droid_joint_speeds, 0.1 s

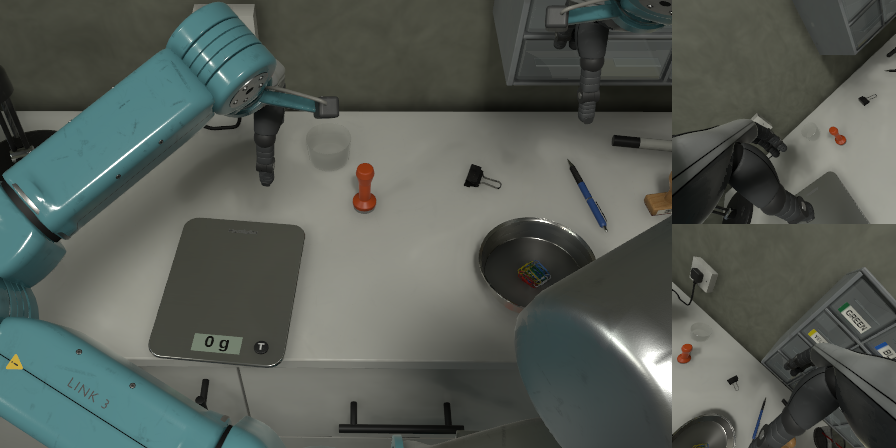R joints 126 13 -77 86 75 -98 69, 567 -18 302, 0 0 -100, 100 0 0, 96, tips 15 -12 123, 21 106 124, 4 106 125. L joints 136 67 -96 115 84 -81 48, 526 308 239, -1 0 -100, -100 0 1, 77, tips 15 -1 125, 21 -92 126, 4 -94 125. Torso joints 182. Camera -60 216 820, 63 2 -78, 2 -100 -1

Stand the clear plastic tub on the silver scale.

[0.00, 0.00, 0.00, 0.00, 0.00, 0.00, 0.00, 0.00, 0.000, 0.000, 0.000, 0.000, 0.000, 0.000, 0.000, 0.000, 0.000, -0.53, -0.48, -0.12, -0.63, -0.36, 0.51, -0.02, 0.17, 0.000, 0.000, 0.000, 0.000, 0.000, 0.000, 0.000, 0.000, 0.000, 0.000]
